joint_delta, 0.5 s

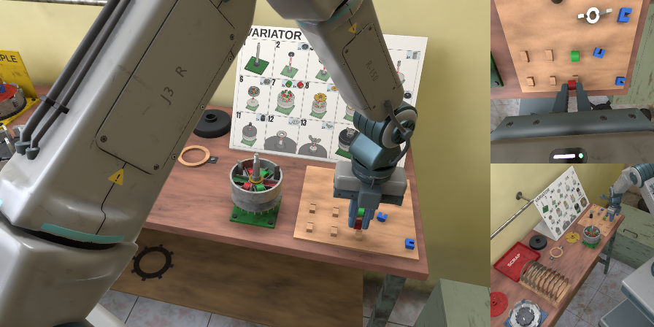R joints 1 46 -16 102 20 35 -52, 566 -116 47, 0 -1 -100, 39 -92 1, 13. Torso joints 499. Camera 72 -212 578, 63 44 -64, 56 -83 -2

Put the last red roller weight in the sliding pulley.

R470391597558359523187494
